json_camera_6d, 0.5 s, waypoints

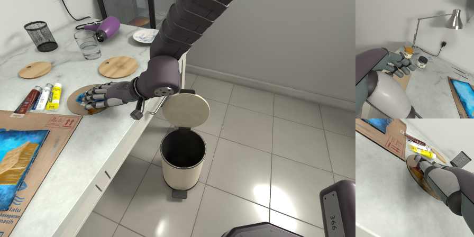R -193 -7 576, -26 56 79, -91 -42 0, 31, tips 61 118 83, 27 159 110, 4 170 116, -18 161 111, -42 136 96. L -254 335 -131, -25 -28 93, 96 -19 20, 114, tips 15 24 137, 21 -109 141, 4 -109 141, -13 -110 136, -28 -111 118. Camera 1148, 2 -65 -76
{"right": {"position": [-0.193, -0.007, 0.576], "rotation": [-0.330, 0.719, -0.612, -0.909, -0.417, 0.000], "gripper": 0.031, "thumb": [0.061, 0.118, 0.083], "index": [0.027, 0.159, 0.110], "middle": [0.004, 0.170, 0.116], "ring": [-0.018, 0.161, 0.111], "little": [-0.042, 0.136, 0.096]}, "left": {"position": [-0.254, 0.335, -0.131], "rotation": [-0.118, -0.943, -0.311, 0.962, -0.186, 0.200], "gripper": 0.114, "thumb": [0.015, 0.024, 0.137], "index": [0.021, -0.109, 0.141], "middle": [0.004, -0.109, 0.141], "ring": [-0.013, -0.110, 0.136], "little": [-0.028, -0.111, 0.118]}}

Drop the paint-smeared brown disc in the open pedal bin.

{"right": {"position": [-0.194, -0.005, 0.580], "rotation": [-0.331, 0.719, -0.612, -0.908, -0.418, -0.001], "gripper": 0.032, "thumb": [0.061, 0.119, 0.084], "index": [0.027, 0.159, 0.110], "middle": [0.004, 0.170, 0.117], "ring": [-0.018, 0.161, 0.111], "little": [-0.042, 0.136, 0.096]}, "left": {"position": [-0.254, 0.335, -0.131], "rotation": [-0.117, -0.943, -0.311, 0.962, -0.186, 0.201], "gripper": 0.114, "thumb": [0.015, 0.024, 0.137], "index": [0.021, -0.109, 0.141], "middle": [0.004, -0.109, 0.141], "ring": [-0.013, -0.110, 0.136], "little": [-0.028, -0.111, 0.118]}}
